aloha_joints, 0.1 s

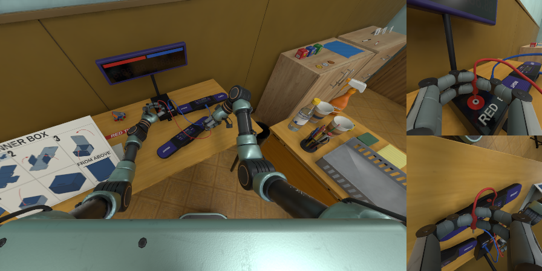R joints 35 -11 74 25 -109 -108, 564 -25 86, -8 54 -84, -52 69 50, 3, tips 0 -11 128, 12 9 130, -12 9 131. L joints 22 11 59 118 -24 -24, 745 264 85, 95 -30 -2, -30 -95 -8, 2, tips 0 11 129, 12 -8 130, -12 -8 131. Torso joints 659. Base. Head 0 55. Camera 126 1 650, 57 0 -82, 0 -100 0
[0.377, 0.190, 1.037, 2.056, -0.419, -0.416, 0.02, 0.000, 0.011, 0.129, 0.012, -0.008, 0.130, -0.012, -0.008, 0.131, 0.606, -0.197, 1.296, 0.442, -1.899, -1.881, 0.02, 0.000, -0.011, 0.128, 0.012, 0.009, 0.130, -0.012, 0.009, 0.131, 0.659, 0.000, 0.000, 0.000, -0.002, 0.961]

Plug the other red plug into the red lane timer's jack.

[0.389, 0.185, 1.003, 2.092, -0.429, -0.461, 0.00, 0.000, -0.003, 0.119, 0.012, 0.003, 0.123, -0.012, 0.005, 0.123, 0.606, -0.197, 1.296, 0.443, -1.900, -1.881, 0.00, 0.000, 0.000, 0.122, 0.012, 0.000, 0.125, -0.012, -0.002, 0.125, 0.659, 0.000, 0.000, 0.000, -0.003, 0.961]
